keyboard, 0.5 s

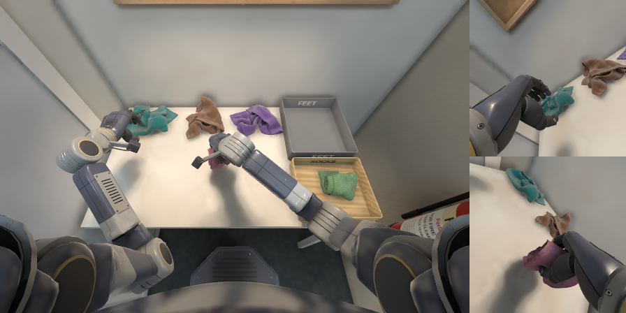R -58 594 369, -2 100 4, -43 -5 90, 23, tips 15 27 124, 21 66 125, 4 65 125, -13 61 122, -28 62 109. L -336 508 422, 0 91 42, 0 42 -91, 45, tips 15 -17 124, 21 -76 126, 4 -77 125, -13 -77 122, -28 -79 109. Base. Head 0 58. Camera 1508, 0 85 53, 100 0 0

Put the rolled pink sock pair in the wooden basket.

R> d21 r13 s9 e1 x2 L> x1
